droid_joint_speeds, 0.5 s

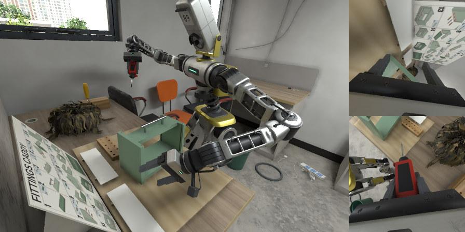R joints 80 79 -55 110 -61 89 -38, 384 -281 301, 13 53 -84, 96 -27 -2, 42. L joints -25 74 15 97 115 -37 54, 465 423 112, 70 -43 -56, 61 -4 79, 86. Torso joints 355. Base. Camera 587 832 533, -38 -82 -43, -92 39 6

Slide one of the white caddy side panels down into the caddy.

[0.00, 0.00, 0.00, 0.00, 0.00, 0.00, 0.00, 0.71, 1.03, 0.25, -1.02, -0.07, -0.46, -0.17, 0.86, 0.22, 0.000, 0.000, 0.000, 0.000]
